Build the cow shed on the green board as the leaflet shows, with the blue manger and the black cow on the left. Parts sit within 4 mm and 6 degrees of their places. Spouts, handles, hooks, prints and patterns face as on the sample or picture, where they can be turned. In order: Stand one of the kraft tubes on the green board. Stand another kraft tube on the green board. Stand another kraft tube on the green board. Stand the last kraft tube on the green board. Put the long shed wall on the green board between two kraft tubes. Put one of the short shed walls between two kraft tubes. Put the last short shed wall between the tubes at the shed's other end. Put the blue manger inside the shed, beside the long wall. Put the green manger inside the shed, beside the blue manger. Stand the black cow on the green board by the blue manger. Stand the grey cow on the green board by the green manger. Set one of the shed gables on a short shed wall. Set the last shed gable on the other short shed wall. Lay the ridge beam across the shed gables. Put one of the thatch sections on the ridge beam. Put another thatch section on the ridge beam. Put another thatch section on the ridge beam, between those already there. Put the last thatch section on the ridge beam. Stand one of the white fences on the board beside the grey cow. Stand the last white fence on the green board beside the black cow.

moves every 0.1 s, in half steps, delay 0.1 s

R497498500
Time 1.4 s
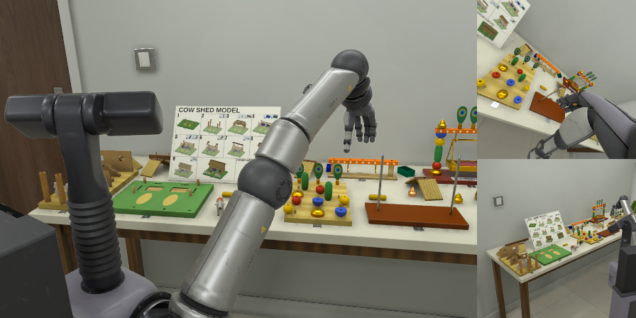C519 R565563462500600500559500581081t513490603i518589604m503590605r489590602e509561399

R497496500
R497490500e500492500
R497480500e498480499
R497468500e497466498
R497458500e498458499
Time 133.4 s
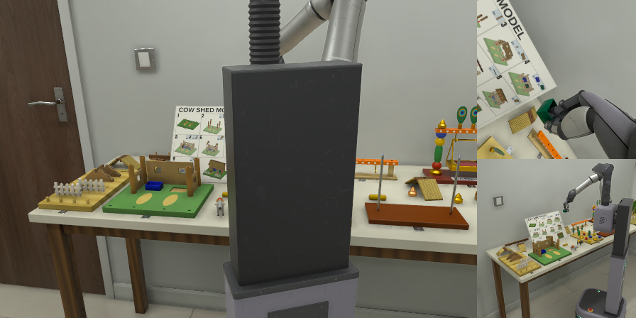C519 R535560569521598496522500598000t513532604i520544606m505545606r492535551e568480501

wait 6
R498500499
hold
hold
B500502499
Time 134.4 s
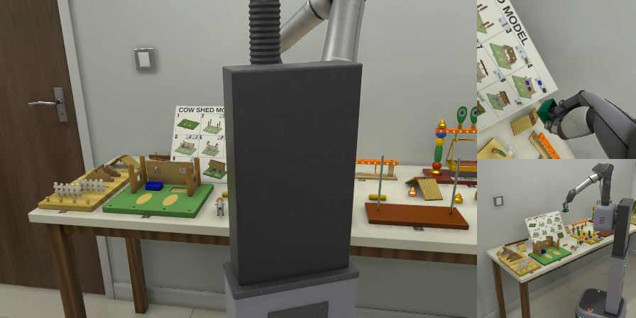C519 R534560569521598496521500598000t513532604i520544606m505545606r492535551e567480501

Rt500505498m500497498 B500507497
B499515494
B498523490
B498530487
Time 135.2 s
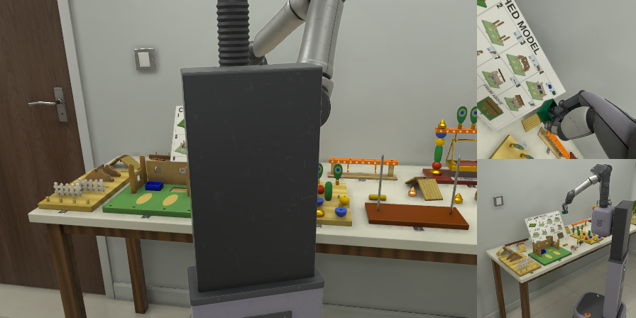C519 R520560561520598494528500596000t513532604i520544606m505544605r492535551e548480491

B497561474
B496564472
B496567471
B496570470
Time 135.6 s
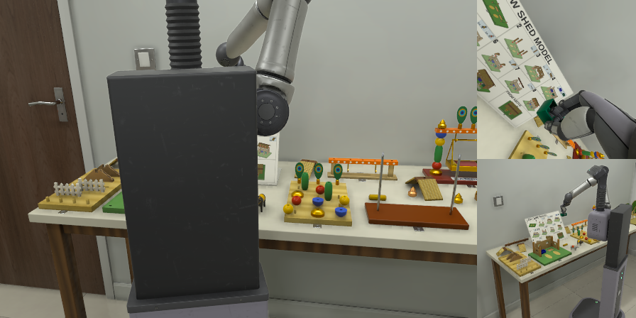C519 R502560553520598493536500593000t513532604i520544606m505544605r492535551e525480481

B497572469
B497573469
B496573469
B496572469
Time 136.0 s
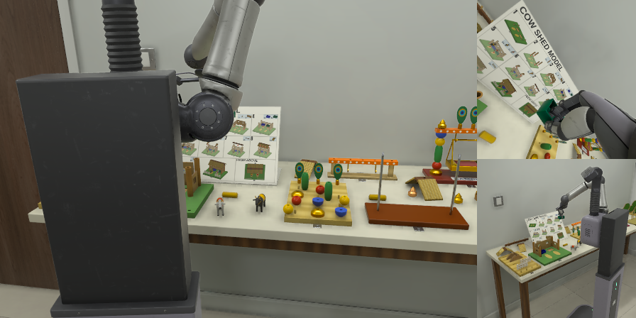C519 R482560546519598491544500590000t513532604i520544606m505544605r492535551e498480472

B497570469
R500500500 B497567471
B496563473
B496559474
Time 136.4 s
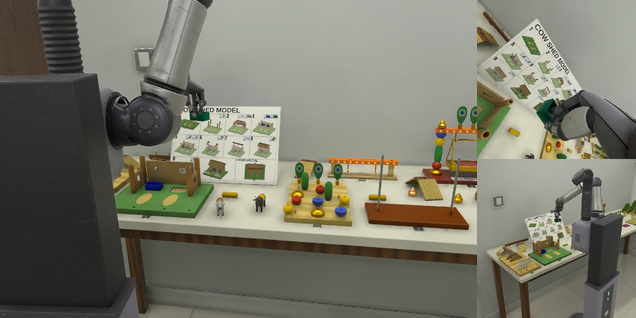C519 R462560541518598489552500586000t513532604i520544606m505544605r492535551e472480466

B497555476
B498549479
B498543482
B498536484
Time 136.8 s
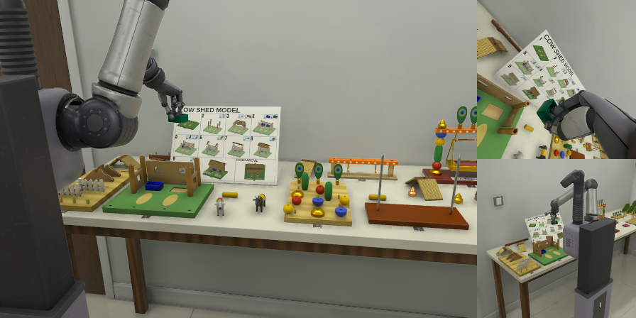C519 R447560538518598488557500582000t513532604i520544606m505544605r492535551e453480463

B498529487
B498521491
B499513494
B499506497
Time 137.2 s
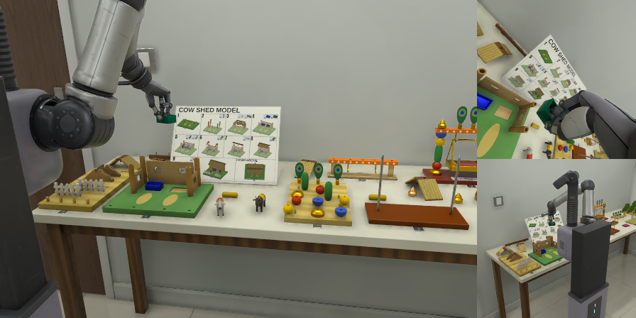C519 R441560538517598488560500580000t513532604i520544606m505544605r492535551e444480462

hold
hold
Rt500505499m500498500
R497498500
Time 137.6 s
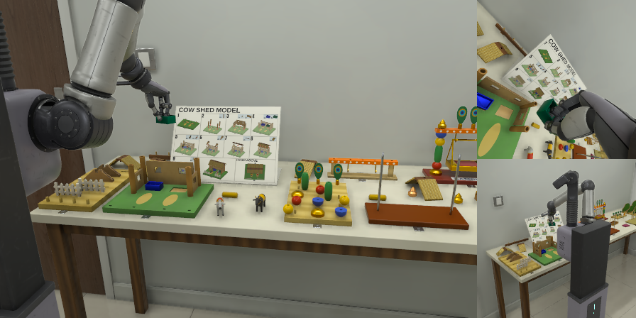C519 R441560537517598488560500580000t512532604i520544606m505544605r492535551e443480462

hold
hold
hold
R500520503500494500500
R502542504500490500500
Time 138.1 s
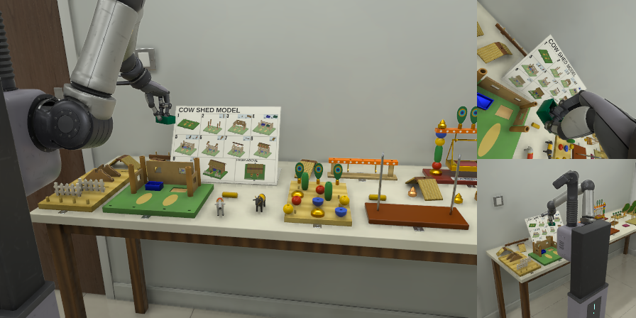C519 R441560537517598488560500580000t512532604i520544606m505545606r492535551e443480462

R505572509500482500500
R509594512500476500500e509520550
R512610514500472500500e515530562
R512618514500470500500e521540570
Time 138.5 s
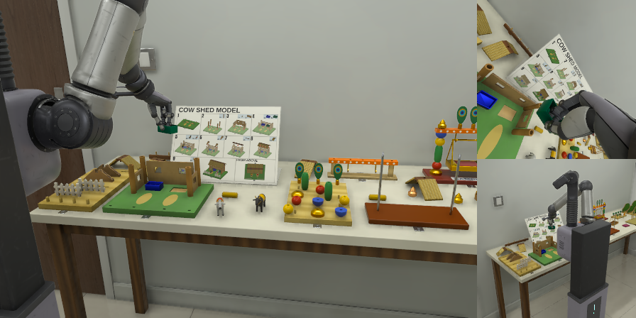C519 R442572539518598489551500586000t512532604i520544606m505545606r492535551e445483470

R510620516500470500500e526552574
R509620515500468500500e539564574
R510620516500470500500
R510620513502470501500
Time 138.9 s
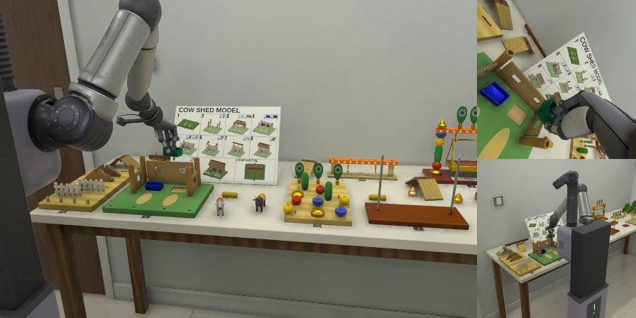C519 R445593542520598492535500594000t512532604i520544606m505545606r492535551e450493482

R510614510502474501500
R508604509502480501500
R503582505500488500500
R500558503
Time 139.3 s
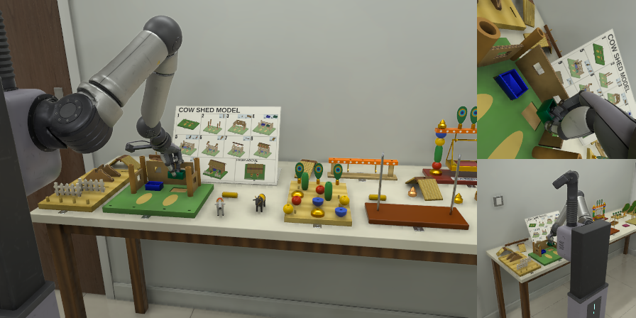C519 R447612544520598495522500598000t512532604i520544606m505545606r492535551e458507490

R497532500t501505499m500497498
R498514499
hold
hold
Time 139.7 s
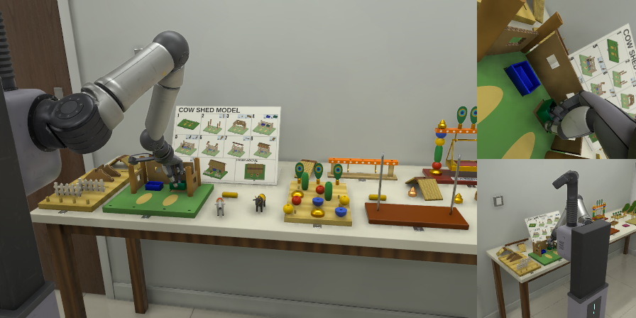C519 R447618544520598495520501598000t513532605i520544606m506544605r492535551e459511492

hold
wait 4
R497502500505500497500
R496506502511500496500
R496508502511500496500
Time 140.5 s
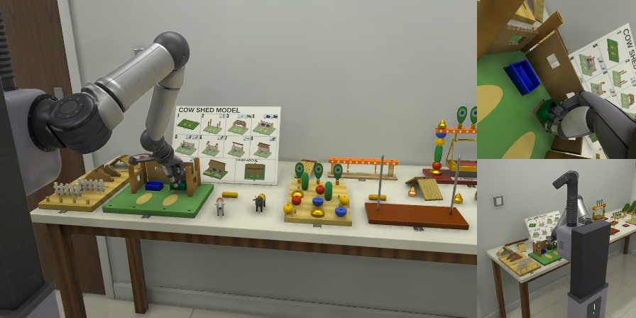C519 R447618544521598497520499598000t513532605i520544606m506544605r492535551e460512492

R496506502510500497500
R497504500
R497506500
R498508499
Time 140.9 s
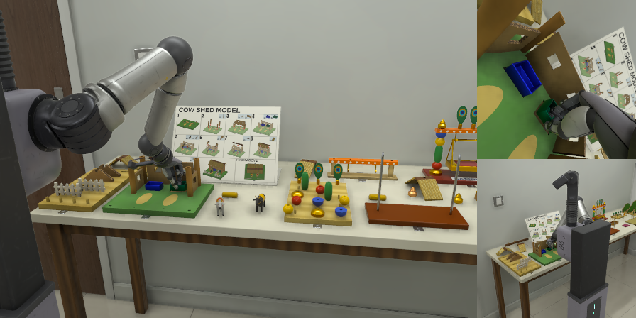C519 R447619545522597502520494598000t513532605i520544606m506544605r492535551e461514493

R498508499
R498506499
hold
hold
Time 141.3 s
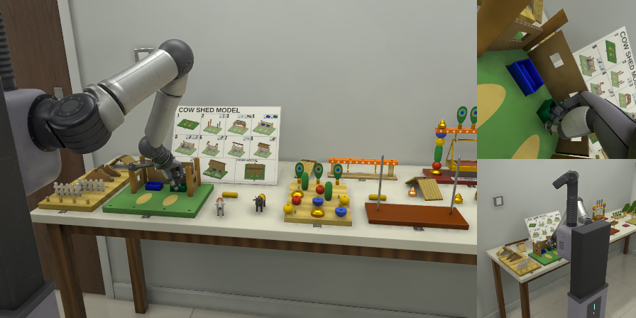C519 R447620545523597502520494598000t513532605i520544606m506544605r492535551e461515493

hold
Rt501503499i500499500m500499499
R498498499t501500500i500499500m500500501
R498498496t500498500i500501500m500501500
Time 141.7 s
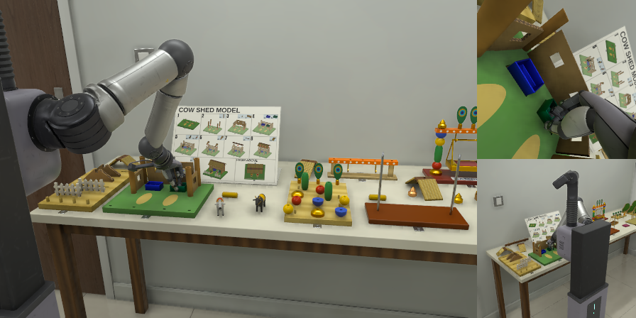C519 R447620545522597502520494598000t513532605i520544606m506545605r492535551e462515493

Rt500497500i500503500m500503500
Rt500496500i500505500m500504499
Rt500495500i500507500m500506500r500500501
Rt500497500r500499503
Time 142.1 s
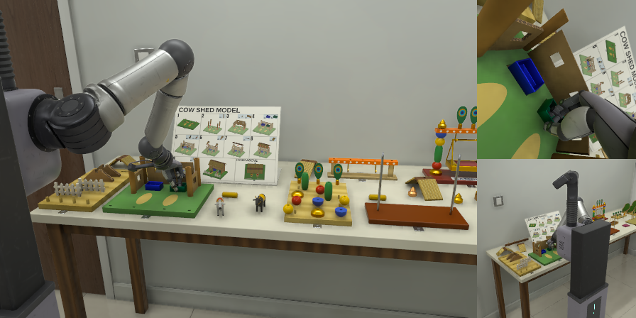C519 R447620544522597502520494598007t513528605i520548606m506548605r492535551e462515493

Rr500499504
hold
hold
R497474498r500500501
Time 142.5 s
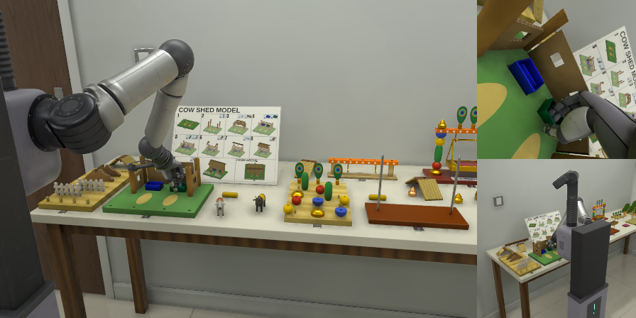C519 R447620544522597502520494598013t513526605i520552606m506552606r492534555e462515493

R497448498e489454479
R497412498
R500390497500502500500t500497500i500503500m500503500
R512380494502510501500t500489500i500511500m500512500
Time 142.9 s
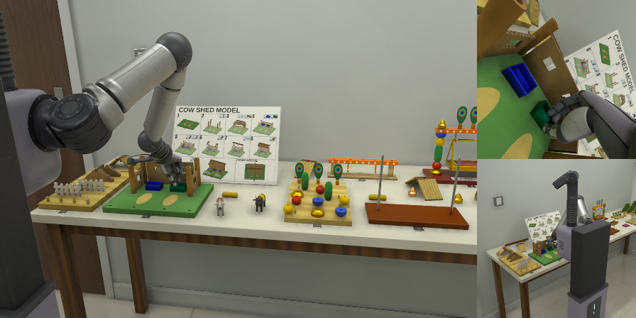C519 R447611544522597502520494598013t513526605i520552606m506552606r492534555e460505487

R528386487502522501500
R544410479503534502500
R555438475505542504500e489456449
R562466472503546505500e500476462
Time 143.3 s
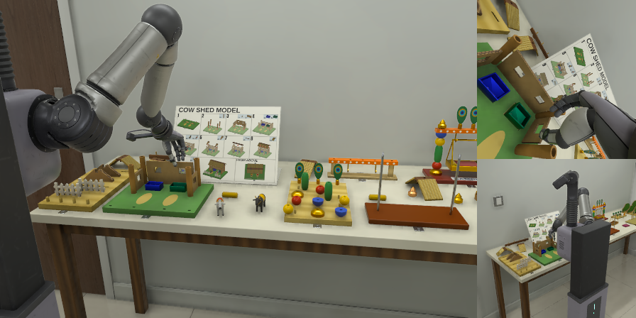C519 R452594542521598500533492594034t513516605i520563606m506563606r492534555e457494476

R565480472503546505500e507488472
R567490473503546505500e512496479
R566496470505546504500e514500483
R566498470506548505500
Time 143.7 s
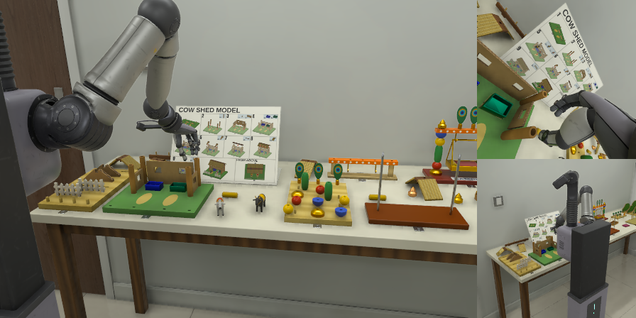C519 R463591537517598498557492582035t513515605i520563606m506564606r492534555e459492472

R565498472506548505500
R565498472505548504500
R565498472505548504500
R565498472505546504500
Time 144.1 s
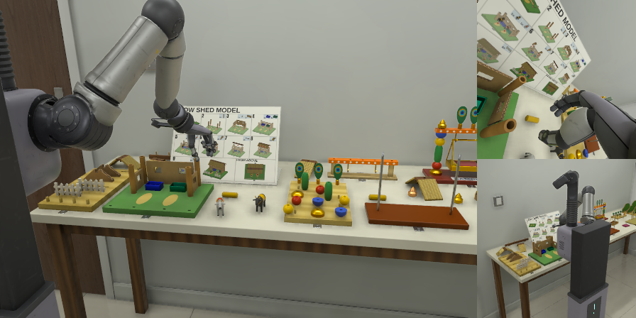C519 R474591532514599497577492563035t513515605i520563606m506564606r492534555e461493469

R566498470505546504500
R566498470503546505500
R566498470505548506500
R566498470505548506500
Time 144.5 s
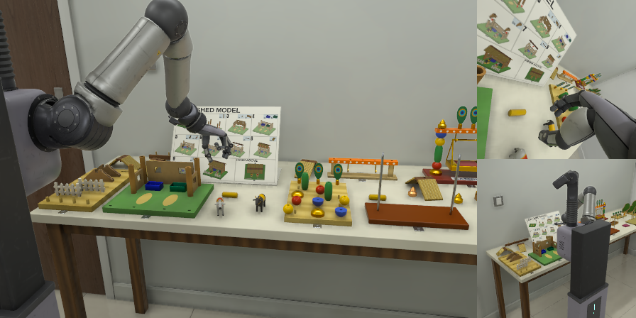C519 R485590528510599496591493540035t513515605i520563606m506564606r492534555e463494467

R565498472506548505500e519514489
R565500472505546504500e520516490
R565500472505546504500e521518493
R566502470505546504500e519518495
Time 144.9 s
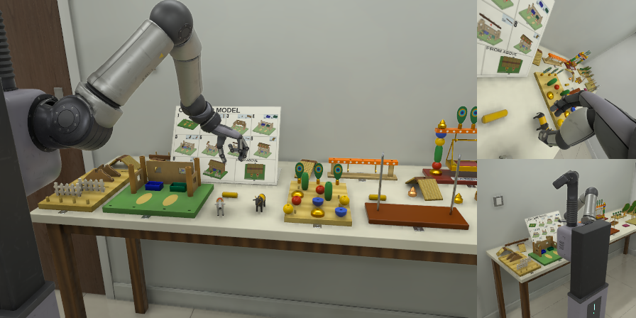C519 R496590523505600497599495513035t513515605i520563606m506564606r492534555e466496465

R566506470505548504500e520522498
R565516469503548505500e523528503
R562528472503546505500e527534508
R549554480505536504500e527542521
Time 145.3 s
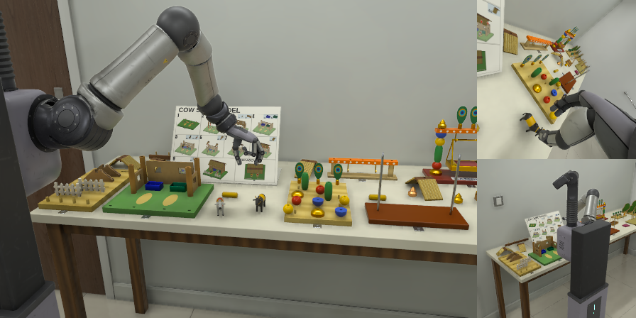C519 R508592518502600499599498486035t513515605i520563606m506564606r492534555e470501465

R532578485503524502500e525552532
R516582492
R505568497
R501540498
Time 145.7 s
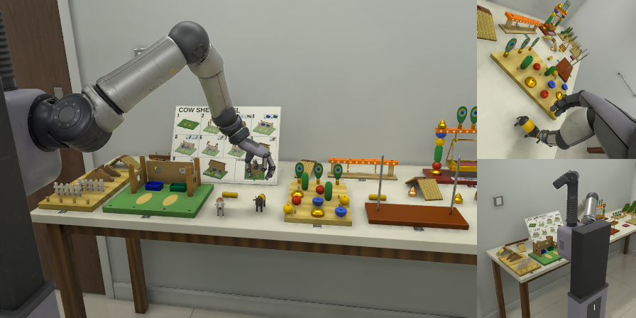C519 R513604516500600500596500472035t513515605i520563606m506564606r492534555e474508471

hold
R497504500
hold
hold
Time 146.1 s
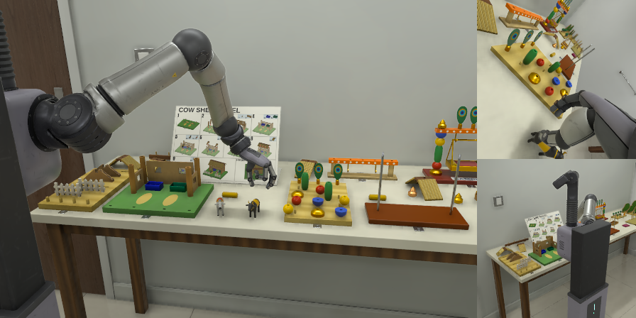C519 R513608516500600500596500472035t513515605i520563606m506564606r492534555e474510472

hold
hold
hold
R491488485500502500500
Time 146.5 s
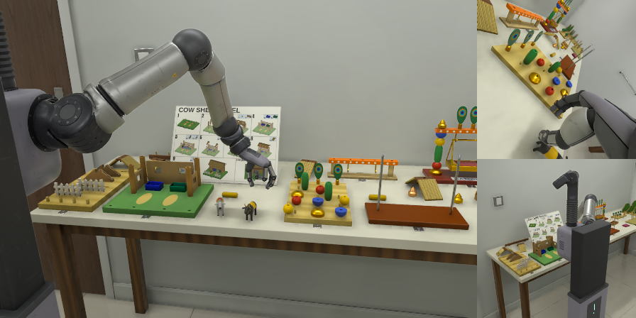C519 R513608516500600500596500472035t513515605i520563606m506564606r492534555e474510472

R482480468500504500500
R469482448500506500500e496470466
R464490436498508499500e495472464
R467504441498508499500
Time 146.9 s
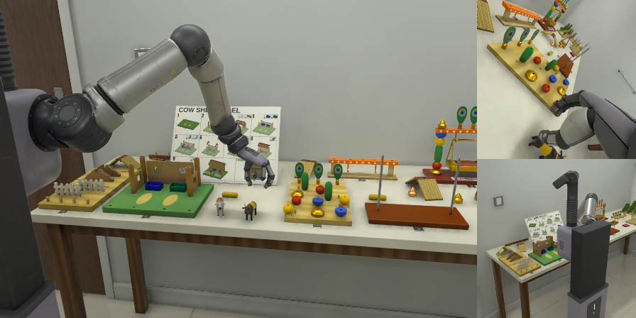C519 R510606510500600500595500470035t513515605i520563606m506564606r492534555e473505468

R476514456
R486514476500504500500
hold
hold
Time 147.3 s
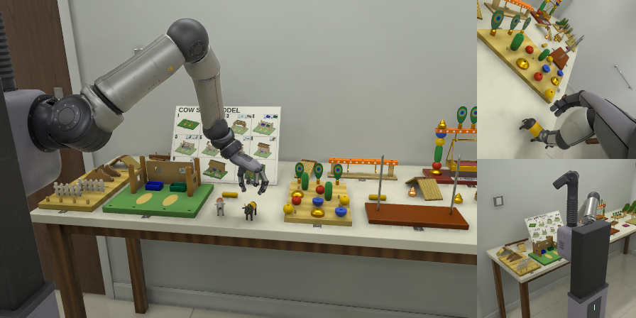C519 R507608504500600500594500467035t513515605i520563606m506564606r492534555e473505466

hold
hold
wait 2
R495514494
R491530488
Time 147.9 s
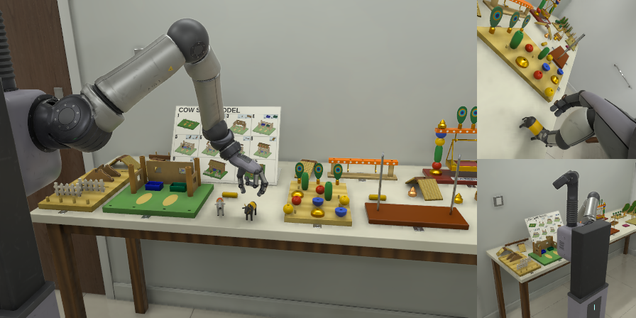C519 R507608503500600500594500467035t513515605i520563606m506564606r492534555e473505466

R491546488
R495552494
R496548499
R497538500e513530513
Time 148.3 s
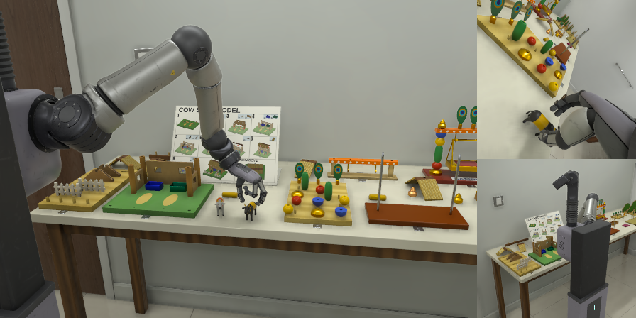C519 R506617502500600500594500467035t513515605i520563606m506564606r492534555e475510470

R497522500
hold
hold
Rt500506500i500494500m499495500
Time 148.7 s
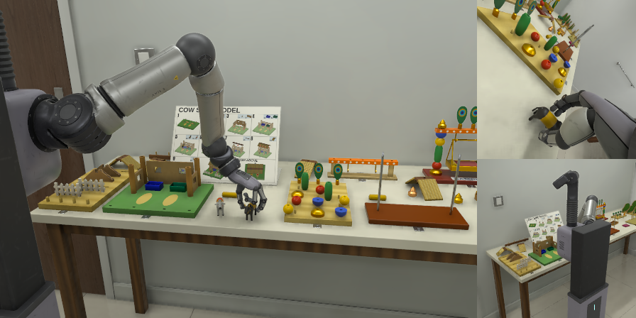C519 R506620502500600500594500467035t513515605i520563606m506564606r492534555e476512470

Rt500507500i500493500m499494500
Ri500493500m500494500
Rt500506500i500493500m500494500
Rt500505500i500493500m500494500
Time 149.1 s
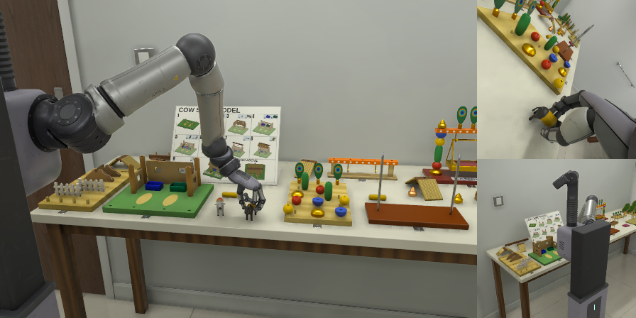C519 R506620502500600500594500467021t513522605i520555606m505557606r492534555e476512470

Rt500505500i500493500m500494500
Rt500500499i499498499
Rt501507498i499496498m500498498
Rt501510497i499495498m500498498r500500498
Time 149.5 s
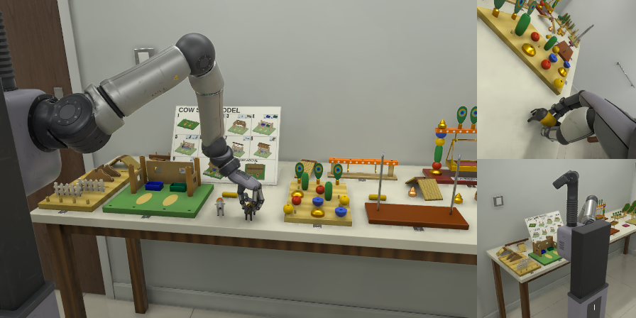C519 R506620502500600500594500467018t512522605i520552606m505553606r492534555e476512470

hold
Rt501509498r500500497
hold
Rr500500498
hold
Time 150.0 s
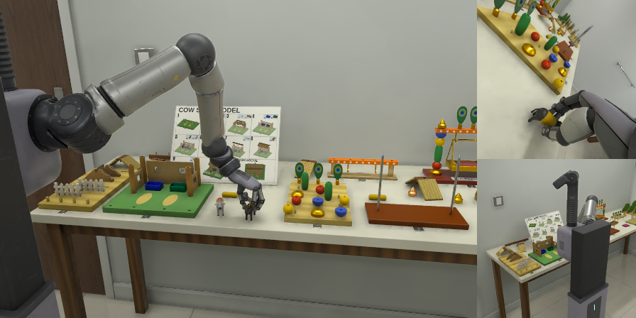C519 R506620502500600500594500467017t512524605i520552606m505554605r492534552e476512470

Rr500500498
Re488492516
Re464478546
Rr500501499e441474576
Re424476591
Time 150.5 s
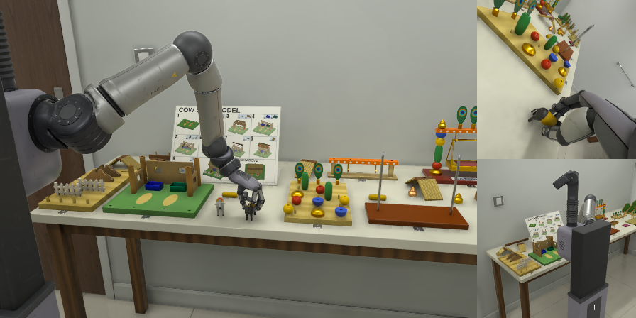C519 R506620502500600500594500467017t512524605i520552606m505554605r492534550e471509476

Re416486594
R500498500e413496592
Re412508586
Re414518580
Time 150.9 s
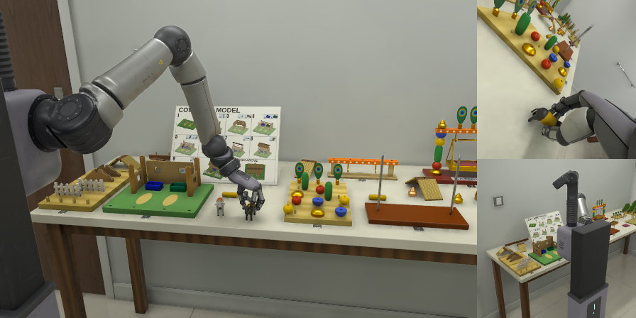C519 R506620502500600500594500467017t512524605i520552606m505554605r492535549e457508492

Re420524570
Re429528559
Re442528546
Re452526536
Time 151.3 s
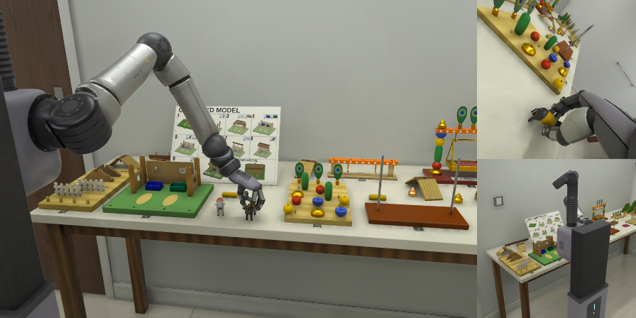C519 R506620502500600500594500467017t512524605i520552606m505554605r492535549e445512502

Re462522526
Re471520521
Re478516516
Re479514514
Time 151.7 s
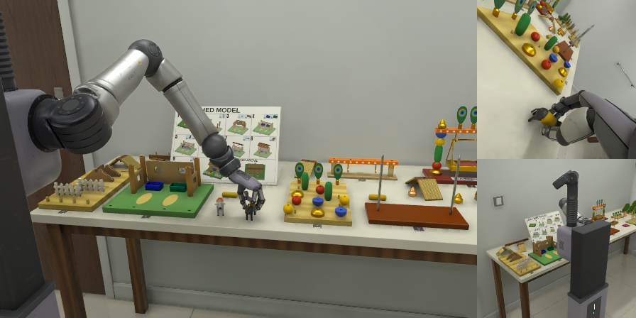C519 R506620502500600500594500467017t512524605i520552606m505554605r492535549e439516506

hold
Re485510509
hold
Re487510507
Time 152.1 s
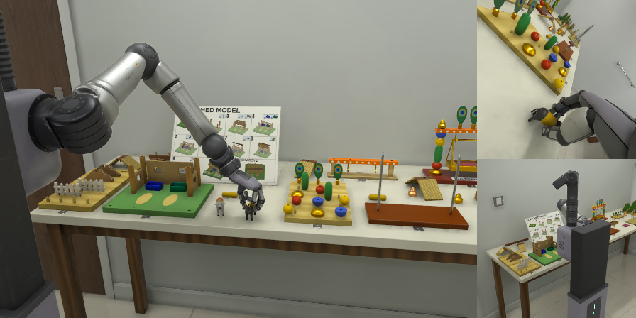C519 R506620502500600500594500467017t512524605i520552606m505554605r492535549e437517508

R497494500
R497476500
R497450500
R498416499500498500500
